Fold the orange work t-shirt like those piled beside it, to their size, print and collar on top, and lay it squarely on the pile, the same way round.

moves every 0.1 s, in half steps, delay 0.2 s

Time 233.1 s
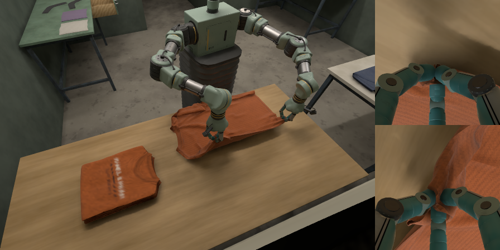C553 R530681369505599490462512592002t500492647i509505646m493505647e468614413 L636704417500600500487500401002t500505647i508494647m490494645e643634486

R477480541505500503500 L493494522
R480484534 L495496520
R483488529504500501500 L496498517
R488492519
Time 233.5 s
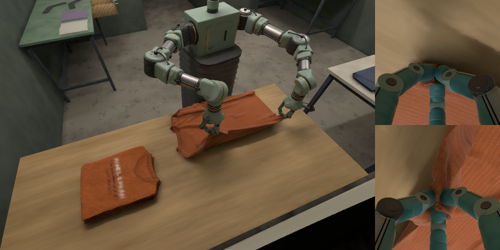C553 R526677376504600492462509592002t500492647i509505646m493505647e463611415 L635703420500600500487500401002t500505647i508494647m490494645e646633489

R495496512
L499500504
hold
hold
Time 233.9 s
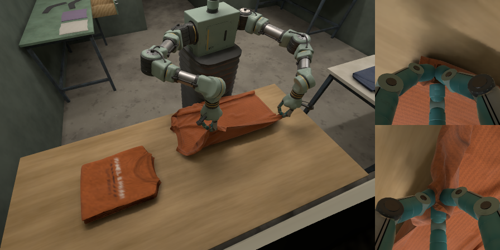C553 R524675379503600494462507592002t500492647i509505646m493505647e460610416 L635702422499600500487500401002t500505647i508494647m490494645e648633491

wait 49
R497504511 L499500504502500500500
R492508518 L496500509
R487514530 L495502512
R485518537 L494502516502500500500
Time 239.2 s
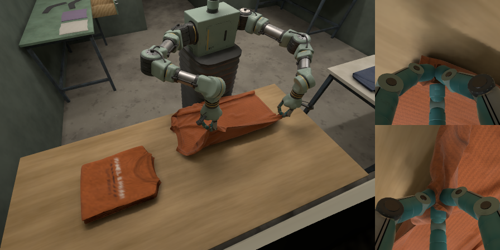C553 R523676380503600494462507592002t500492647i509505646m493505647e460610416 L635702422499600500487500401002t500505647i508494647m490494645e648633491

R482522544 L492504518504500501500
R481526548 L493506520
R478530553 L491508523507500502500
R475534558500500502500 L490508525507500502500
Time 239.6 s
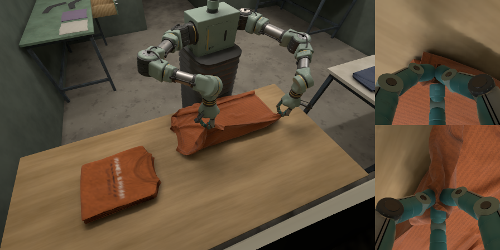C553 R521678385503600494462507592002t500492647i509505646m493505647e456612417 L634702425499600502487502401002t500505647i508494647m490494645e648633491

R474538562 L490510525507500502500
R475542564 L490510525507500502500
R474544562 L490514525507500502500
R474548562 L490514525509500504500
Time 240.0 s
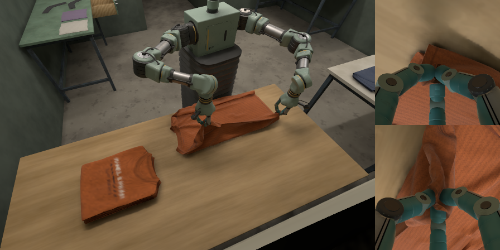C553 R517684394502600494462507592002t500492647i509505646m493505647e450614418 L632704428498600505487505401002t500505647i508494647m490494645e649633492

R474550560 L490516525509500504500
R476552560500500500500 L492518525509500504500
R478554559 L491520523511500503500
R477554557498500499500 L491522523511500503500
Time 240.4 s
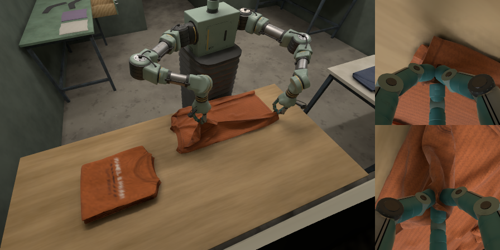C553 R513691403502600494462507592002t500492647i509505646m493505647e445618420 L631706432496599510486509401002t500505647i508494647m490494645e649634493

R479556555 L493524520512500505500
R480554550498500499500e482522509 L493524520510500506500
R483552546498500499500 L492524518509500504500
R484550541 L494524516509500504500
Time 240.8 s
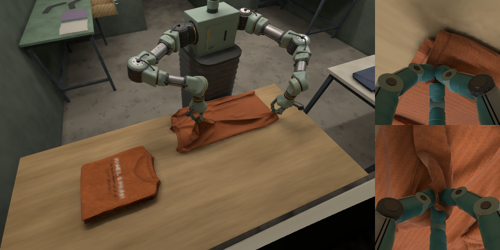C553 R510700411503600493462508592002t500492647i509505646m493505647e441623422 L629709435494599516486515402002t500505647i508494647m491494645e649636493

R486546536498500499500 L494524516509500504500
R485544533498500499500 L495522514509500504500
R488536528 L497518511507500502500
R491530523 L498514509505500503500
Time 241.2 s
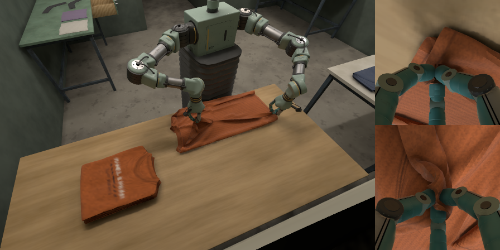C553 R508707417503600491462509592002t500492647i509505646m493505647e439627423 L628713438492597521486520403002t500505647i508494647m491494645e648638492

hold
hold
R499504504 L499502504502500500500
hold
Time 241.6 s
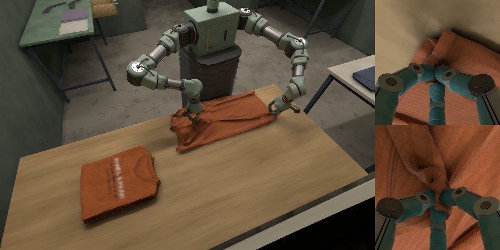C553 R506712420504600491462510592002t500492647i509505646m493505647e438630424 L628715439490597524485522404002t500505647i508494647m491494645e647639491

hold
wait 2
R499500502498500500500
hold
R501494498 L500496498498500500500
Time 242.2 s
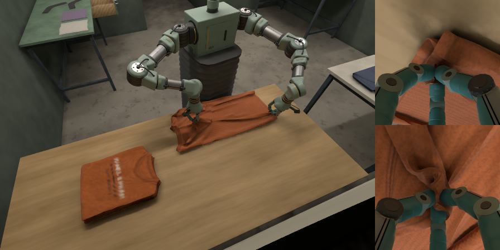C553 R506712421504600491462510592002t500492647i509505646m493505647e438630424 L628715439491596525485523404002t500505647i508494647m491494645e647639491

R505480488 L502486493496500499500
R511464477 L505476488
R515452467498500499500 L508468484493500498500
R518446458 L510464481491500496500
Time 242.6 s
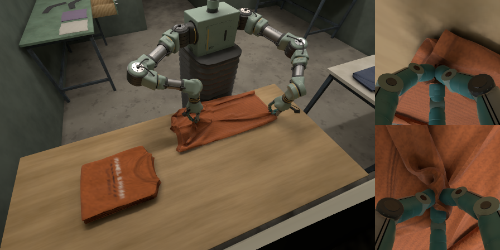C553 R506711420504599490462510592002t500492647i509505646m493505647e438629424 L628714438491597524485522404002t500505647i508494647m491494645e647639491

R521444451496500499500 L511462477489500497500
R523444445496500499500 L512466472488500495500
R526444440 L513472468486500495500
R527448435495500497500 L514482464484500494500
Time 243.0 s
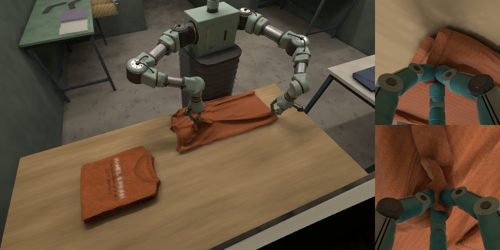C553 R509703414504599489462512592002t500492647i509505646m493505647e439625423 L629709435492598520486518403002t500505647i508494647m491494645e647636491

R530452429493500498500 L517490461482500492500
R534456421491500496500e533470485 L520496456477500491500
R535460417491500496500e537472484 L521500451475500492500
R536466415491500496500e541478483 L521504451475500492500
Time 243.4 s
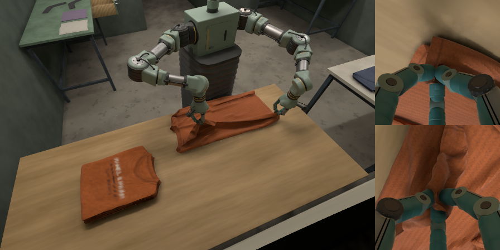C553 R513695404505599487463514592002t500492647i509505646m493505647e442621422 L631705429495599512486511402002t500505647i508494647m491494645e647634490

R536474415491500496500e545492481 L519506454477500491500
R535486417489500497500e543496481 L516508459479500491500e495516497
R533498419489500497500e545506481 L514510464482500492500
R531514424489500497500e543512483 L514516472486500493500
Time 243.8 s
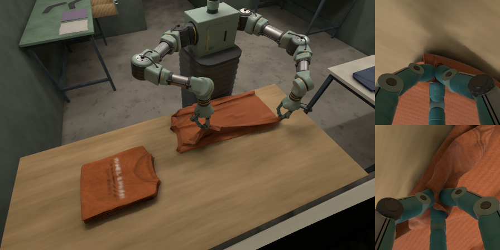C553 R519689390507598482463519591002t500492647i509505646m493505647e448618419 L635706421500600500486499401001t500505647i508494647m491494645e647635490

R530522429489500497500 L512516474488500495500
R527530435489500497500 L509518479491500496500
R524534440489500497500 L508520484491500498500
R522536447491500496500 L507518486493500498500
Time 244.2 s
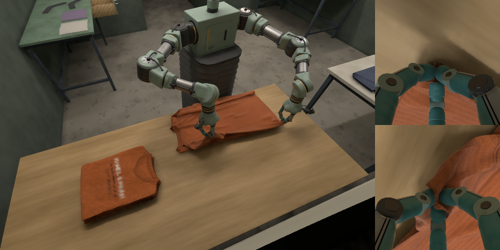C553 R524690377509597477463524590002t500492647i509505646m493505647e455619416 L637708415504600491486492401001t500505647i508494647m491494645e645637489

R519538454491500496500 L504518491
R516532465 L502514493
R509520479 L501510498498500499500
hold
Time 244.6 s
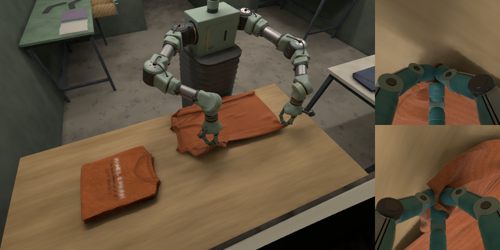C553 R528696368510596473464529589002t500492647i509505646m493505647e460623414 L638710412505599487486488402001t500505647i508494647m491494645e644640489

R501502498498500499500
R500502502
hold
hold
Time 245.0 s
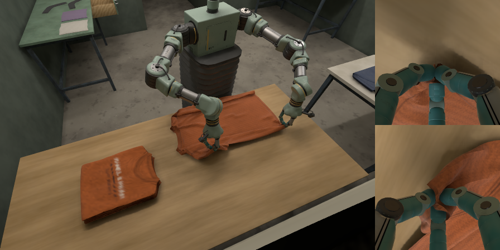C553 R529698365511595471464531588002t500492647i509505646m493505647e462625414 L639712412505599487486488402001t500505647i508494647m491494645e644641488

hold
hold
hold
hold
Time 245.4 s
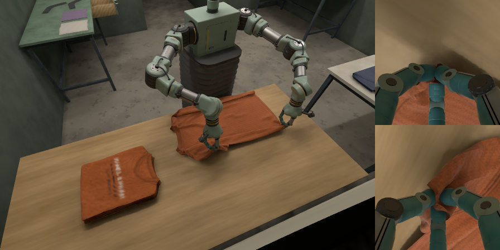C553 R529698365512595471464532588002t500492647i509505646m493505647e462625414 L639712412505599487486487402001t500505647i508494648m491494645e644641489

hold
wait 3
R495492514502498501500 L498492509504500501500
R490484525507498502500 L493486514507498504500
R485478537509498504500 L491478521512498505500
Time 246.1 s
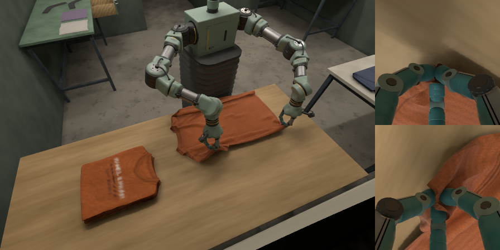C553 R529698365511595471464532588002t500492647i509505646m493505647e462625414 L639712412505599487486487402001t500505647i508494648m491494645e644641489

R480476544511500503500 L488478528514500507500
R478478553511500503500 L487478532516500506500
R475482558514500505500 L486482536518500506500
R475492564514500505500 L485488539518500508500
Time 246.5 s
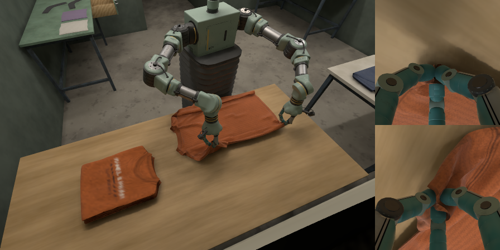C553 R527695370510596475463527589002t500492647i509505646m493505647e459623415 L637709414503600492487492401001t500505647i508494647m491494645e644638488

R472502569514500507500 L484496543518500508500
R471512573514500507500 L482504544518500508500
R469520574514500507500 L481508546518500508500
R470528571514500505500 L482512544518500508500
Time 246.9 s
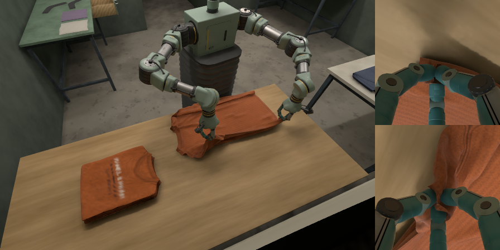C553 R523694379508598481462520590002t500492647i509505646m493505647e455621416 L635707420499600501487501401001t500505647i508494647m491494645e645636488

R472536569514500505500 L484514543518500508500
R474542562512500505500 L485518539516500508500
R477546557512500505500 L486520534516500506500
R480550550511500503500 L487522530516500506500
